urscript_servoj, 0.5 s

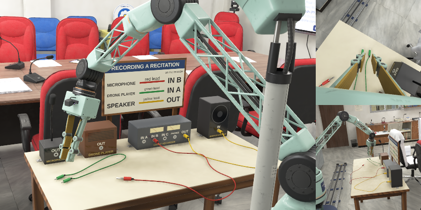R joints -27 45 87 27 50 -104, 757 507 95, -14 31 -94, 92 40 -1, 28. Torso joints 21. Base. Camera -739 888 780, 85 -44 -29, -44 -90 5
servoj([-0.4773, 0.7898, 1.5143, 0.4669, 0.8748, -1.8141])
rq_move(215)
set_torso([0.021])
set_base([0.000, 0.000, 0.0000])

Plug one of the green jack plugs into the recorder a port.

servoj([-0.4961, 0.8197, 1.4826, 0.4824, 0.8912, -1.8721])
